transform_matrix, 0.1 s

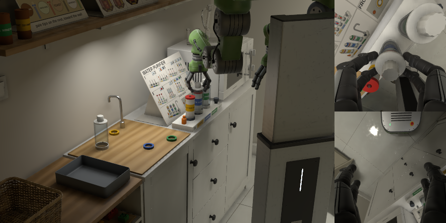R 366 -131 1031, 0 0 -100, 0 100 0, 126, tips 18 -74 147, 18 74 147, -18 74 147, -18 -74 147. L 594 144 962, 0 0 -100, -13 -99 0, 47, tips 19 31 146, 18 -31 147, -18 -32 146, -18 33 146. Base. Camera -1525 891 1749, 89 -25 -38, -27 -96 -1
right matrix: -1.000 0.000 -0.001 0.366 0.000 1.000 0.000 -0.131 0.001 0.000 -1.000 1.031; gripper: 0.126; thumb: 0.018 -0.074 0.147; index: 0.018 0.074 0.147; middle: -0.018 0.074 0.147; ring: -0.018 -0.074 0.147
left matrix: 0.992 -0.126 0.003 0.594 -0.126 -0.992 -0.002 0.144 0.003 0.002 -1.000 0.962; gripper: 0.047; thumb: 0.019 0.031 0.146; index: 0.018 -0.031 0.147; middle: -0.018 -0.032 0.146; ring: -0.018 0.033 0.146
base: 0.000 0.000 0.000

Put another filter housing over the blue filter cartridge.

right matrix: -1.000 0.000 -0.002 0.366 0.000 1.000 0.000 -0.131 0.002 0.000 -1.000 1.031
left matrix: 0.993 -0.119 0.002 0.594 -0.119 -0.993 -0.002 0.144 0.002 0.002 -1.000 0.961; gripper: 0.055; thumb: 0.019 0.036 0.146; index: 0.018 -0.037 0.147; middle: -0.018 -0.037 0.146; ring: -0.018 0.038 0.146
